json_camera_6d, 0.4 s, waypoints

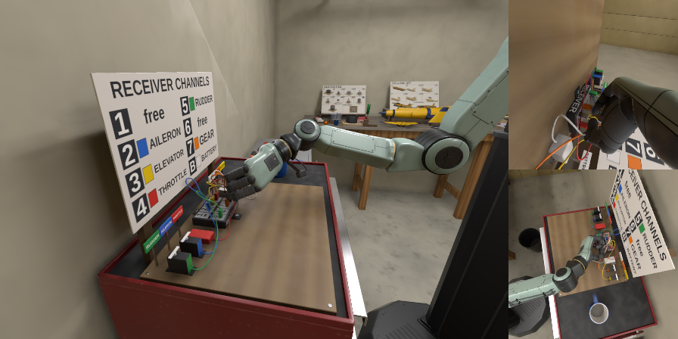R -70 57 625, -84 40 35, -21 36 -91, 3, tips 22 40 129, 24 73 131, 8 52 90, -13 48 79. Camera 345, -2 -92 -38
{"arm": {"position": [-0.070, 0.057, 0.625], "rotation": [0.492, 0.843, 0.219, -0.211, 0.359, -0.909], "gripper": 0.003, "thumb": [0.022, 0.040, 0.129], "index": [0.024, 0.073, 0.131], "middle": [0.008, 0.052, 0.090], "ring": [-0.013, 0.048, 0.079]}}

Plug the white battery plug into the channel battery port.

{"arm": {"position": [-0.076, 0.055, 0.626], "rotation": [0.502, 0.835, 0.223, -0.221, 0.374, -0.901], "gripper": 0.003, "thumb": [0.022, 0.040, 0.129], "index": [0.024, 0.072, 0.130], "middle": [0.008, 0.052, 0.090], "ring": [-0.013, 0.048, 0.079]}}
